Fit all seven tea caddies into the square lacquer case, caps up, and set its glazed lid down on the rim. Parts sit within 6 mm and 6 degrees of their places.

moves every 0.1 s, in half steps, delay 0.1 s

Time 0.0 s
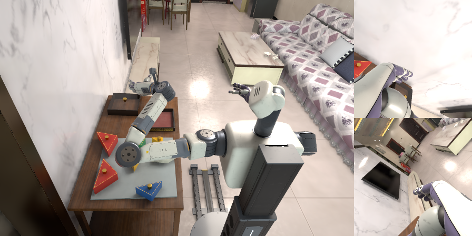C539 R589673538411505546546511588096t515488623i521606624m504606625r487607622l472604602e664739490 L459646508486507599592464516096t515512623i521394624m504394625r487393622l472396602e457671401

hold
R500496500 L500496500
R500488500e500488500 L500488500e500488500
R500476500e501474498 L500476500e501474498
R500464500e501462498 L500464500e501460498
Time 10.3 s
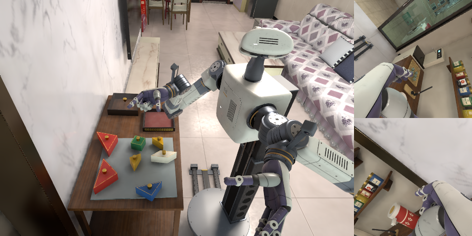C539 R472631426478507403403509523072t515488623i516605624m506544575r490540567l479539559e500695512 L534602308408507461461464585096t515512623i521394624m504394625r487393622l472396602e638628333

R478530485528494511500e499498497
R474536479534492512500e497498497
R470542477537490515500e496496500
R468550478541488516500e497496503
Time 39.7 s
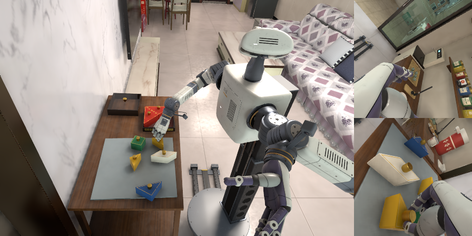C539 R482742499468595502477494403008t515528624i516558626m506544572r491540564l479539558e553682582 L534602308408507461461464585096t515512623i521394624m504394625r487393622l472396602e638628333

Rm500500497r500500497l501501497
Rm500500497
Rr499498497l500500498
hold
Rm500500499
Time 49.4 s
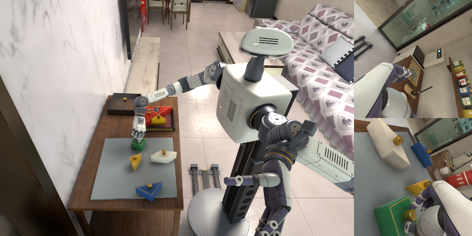C539 R451742496471594485529494405010t515529625i515564626m507544574r490540566l479539559e523686568 L534602308408507461461464585096t515512623i521394624m504394625r487393622l472396602e638628333

Rt503522492i504478491m500500497r500500497l500500497
Rt504530487i506471486
Rm500500497r500498495
Rt503529488
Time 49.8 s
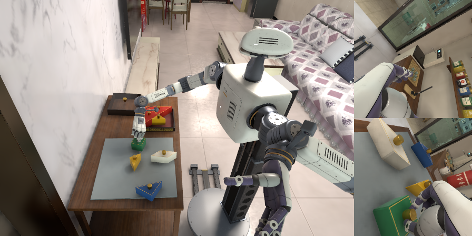C539 R451742496471594485529494405007t515531624i515561625m507544571r490540563l479539557e523686568 L534602308408507461461464585096t515512623i521394624m504394625r487393622l472396602e638628333

Rr500498496
hold
hold
hold
hold
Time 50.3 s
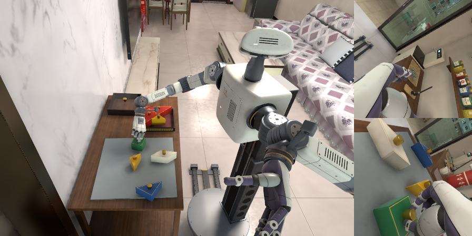C539 R451742496471594485529494405007t515531624i515561625m507544570r490538559l479539556e523686568 L534602308408507461461464585096t515512623i521394624m504394625r487393622l472396602e638628333

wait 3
R499496502
R501488503500502500500
R508472512500504500500
R517456526500506500500
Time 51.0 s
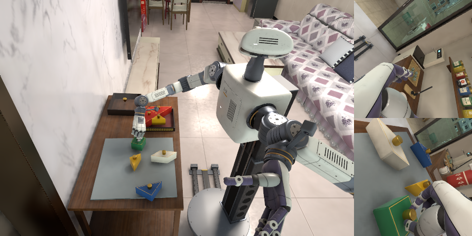C539 R451741497471594486529494404007t515531624i515561625m507544570r490538559l478539556e523686568 L534602308408507461461464585096t515512623i521394624m504394625r487393622l472396602e638628333

R530444549500510500500
R542440567500514500500
R550442578500516500500
R550448578500516500500e547370577
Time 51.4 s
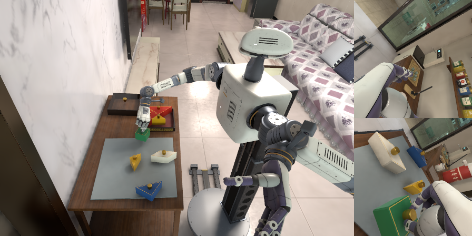C539 R458729508469594488520495402007t515531624i515561625m507544570r490538559l478539556e530676580 L534602308408507462462464585096t515512623i521394624m504394625r487393622l472396602e638628333

R538464561500512500500e529372557
R527480541500510500500e518408531
R522488532498508499500e525448519
R522490530499506497500e536486512
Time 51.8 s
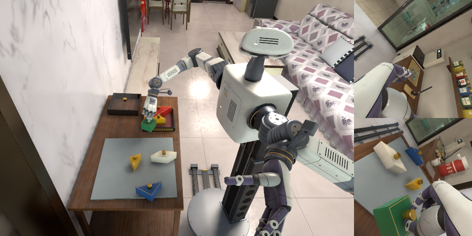C539 R465722520468594491512495401007t515531624i515561625m507544570r490538559l478539556e537652592 L534602308408507461462464585096t515512623i521394624m504394625r487393622l472396602e638628333

R526490536501506498500e557522508
R535492557502512501500e592552502
R550496580502518501500
R558498592500520500500e631572479
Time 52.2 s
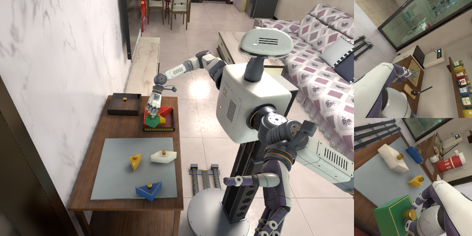C539 R472720530468594493505494400007t515531624i515561625m507544570r490538559l478539556e550655594 L534602308408507462462464585096t515512623i521394624m504394625r487393622l472396602e638628333

R559498595500520500500e625580462
R556500591502518501500e609572453
R554500586503518499500e590558452
R547500575501516498500e566550453
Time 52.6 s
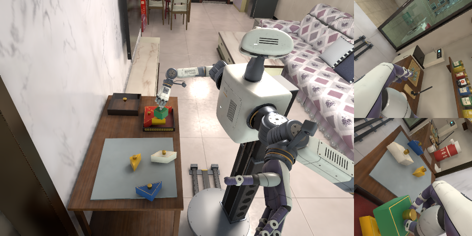C539 R483720548467594497492494400007t515531624i515561625m507544570r490538559l478539556e576670587 L534602308408507462462464585096t515512623i521394624m504394625r487393622l472396602e638628333

R538502561501514498500e548538461
R524500538500508500500
R510500519500504500500
hold
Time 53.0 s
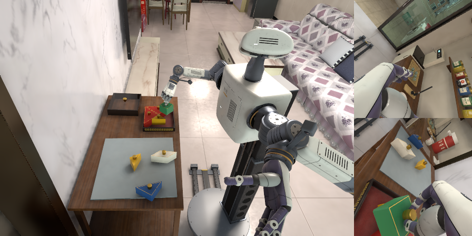C539 R491720562467594501482494402007t515531624i515561625m507544570r490538559l478539556e588678579 L534602308408507461462464585096t515512623i521394624m504394625r487393622l472396602e638628333

R499500502
hold
hold
R501504498
R500512500501502498500
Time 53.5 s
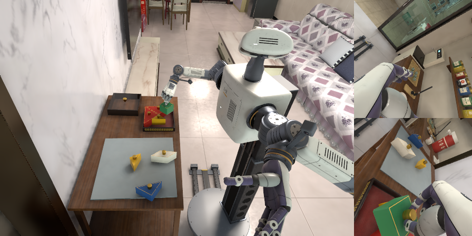C539 R491720562467595501482495402007t515531624i515561625m507544570r490538559l478539556e588678579 L534602308408507461461464585096t515512623i521394624m504394625r487393622l472396602e638628333

R500524500
R498534499
R500538500502500501500
R499534502
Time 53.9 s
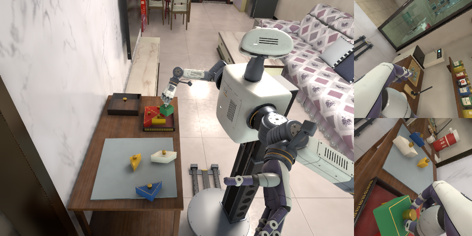C539 R491725562468595501481495402007t515531624i515561625m507544570r490538559l478539556e588679579 L534602308408507461461464585096t515512623i521394624m504394625r487393622l472396602e638628333

R500528500
R498524499
R496522499
R494522500
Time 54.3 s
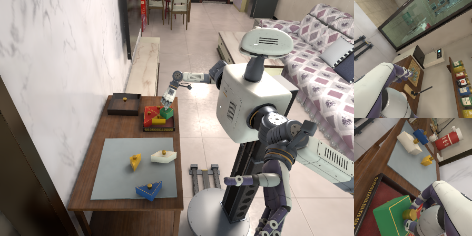C539 R491732562468595502481496402007t515531624i515561625m507544570r490538559l478539556e588681577 L534602308408507461461464585096t515512623i521394624m504394625r487393622l472396602e638628333

R496522500
R498520499
R501520498
R500520500
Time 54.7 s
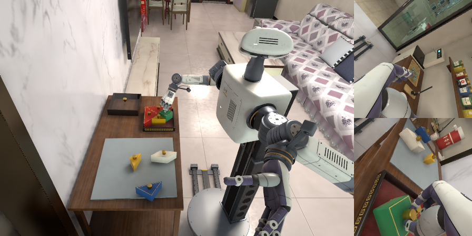C539 R490736562468595502481496402007t515531624i515561625m507544570r490538559l478539556e586683577 L534602308408507461461464585096t515512623i521394624m504394625r487393622l472396602e638628333

R500522500
R500520500
R500514500
R500508500
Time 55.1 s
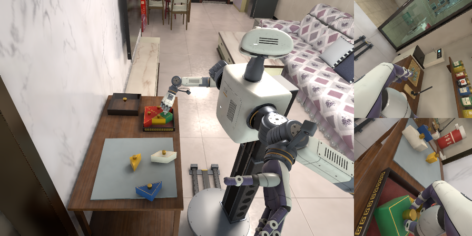C539 R490741562468595502481496402007t515531624i515561625m507544570r490538559l478539556e586685576 L534602308408507461461464585096t515512623i521394624m504394625r487393622l472396602e638628333

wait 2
Rt501515495i502486495
R500500500t501500500i500499500
Rt500498500i500502500
R500498500t500496500i500504500
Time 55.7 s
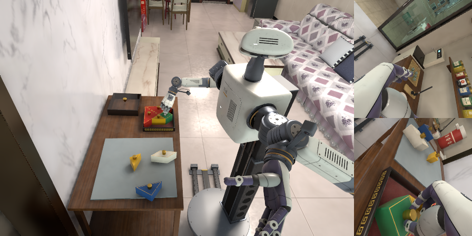C539 R490742562468595502481496402008t515530624i515562625m507544570r490538559l478539556e586685575 L534602308408507461461464585096t515512623i521394624m504394625r487393622l472396602e638628333

Rt500491500i500510500m500500501r500500502l500500501
R500496500t500485500i500517500m500500502l500500502
R501480498t500489500i499513500r500501505
R498462495t500494500i500506500m500500503r500501503l501500502
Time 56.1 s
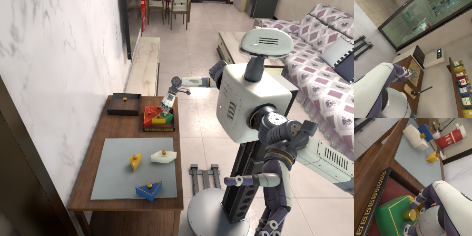C539 R490742562468595502481496402018t515524624i515569625m507544571r490538560l478539557e586685575 L534602308408507461461464585096t515512623i521394624m504394625r487393622l472396602e638628333

R491450479t500499500
R483448461r500501501
R474462436r500501501l500500501e482494512
R466480418498502499500r500501501e470502510
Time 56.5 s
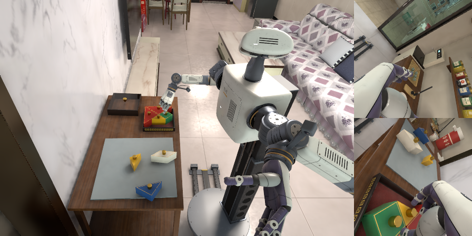C539 R489733559468595502481496402031t515515624i515578625m507544574r490539563l479539559e585683577 L534602308408507461461464585096t515512623i521394624m504394625r487393622l472396602e638628333

R463494405r500501501
R460498400r500501501
R459498397499500502500r500501501
R457498397
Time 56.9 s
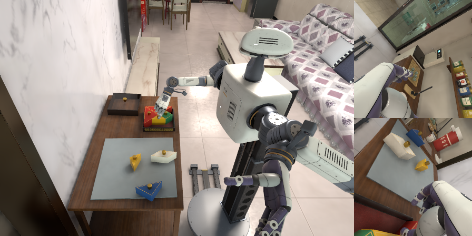C539 R481730539469595502480496402031t515515624i515578625m507544574r490540565l479539560e577684579 L534602308408507461461464585096t515512623i521394624m504394625r487393622l472396602e638628333

R459500397499502502500
R459500397
R459500397e428544465
R459498397e429550452
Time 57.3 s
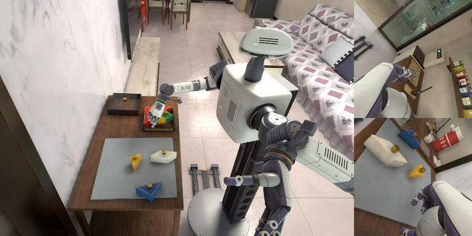C539 R472730517468595503479496402031t515515624i515578625m507544574r491540565l479539560e562690577 L534602308408507461461464585096t515512623i521394624m504394625r487393622l472396602e638628333

R459500397497502501500
R459500397
R461500398
R459498397
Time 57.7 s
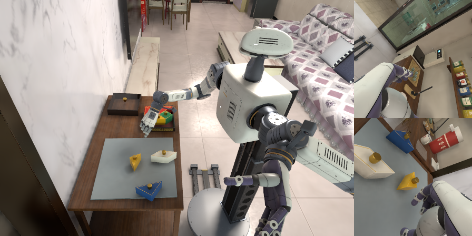C539 R464730495467595503478495403031t515515624i515578625m507544574r490540565l479539560e547700565 L534602308408507461461464585096t515512623i521394624m504394625r487393622l472396602e638628332

R460500400e440536413
R460500400
R466502409499502502500
R470504423
